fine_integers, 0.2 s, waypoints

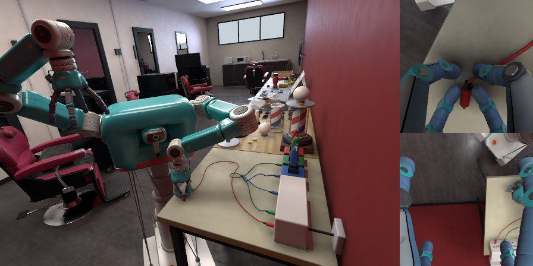R 365 -205 438, 0 0 -100, 0 100 0, 126, tips 0 -73 123, 72 0 123, 0 72 123, -72 0 123. L 299 70 15, 3 0 -100, -58 81 -1, 23, tips 0 19 122, 18 0 121, 0 -18 121, -18 0 121. Base. Camera 1017 -28 574, -90 25 -37, 30 95 -9
36515,-20501,43845,21,-31377,24,12610,0,-7255,12322,7236,0,12328,0,7236,12328,-7237,0,12328,29937,7023,1465,-9471,29660,-103,2307,0,1864,12160,1807,0,12125,0,-1782,12131,-1756,0,12124,0,0,0

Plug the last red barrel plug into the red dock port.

36523,-20502,43842,21,-31377,24,12610,0,-7253,12323,7235,0,12329,0,7235,12329,-7235,0,12329,29917,6995,1001,-9456,29660,-108,352,0,964,11760,607,0,11525,0,-582,11531,-556,0,11524,16,3,-1
